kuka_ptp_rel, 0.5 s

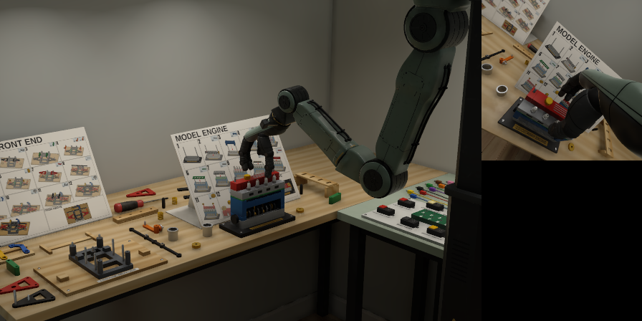R joints -7 11 113 -4 -86 6, 623 71 1000, 1 0 -100, 100 0 1, 70, tips 19 11 149, 31 101 150, 8 101 150, -14 48 80. Torso joints 748. Base. Camera -926 1419 1648, 74 -61 -29, -64 -77 0

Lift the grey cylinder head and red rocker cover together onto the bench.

PTP_REL {A1 0.07, A2 -2.67, A3 -4.95, A4 -0.03, A5 7.62, A6 0.51}
GRIP(70.5)
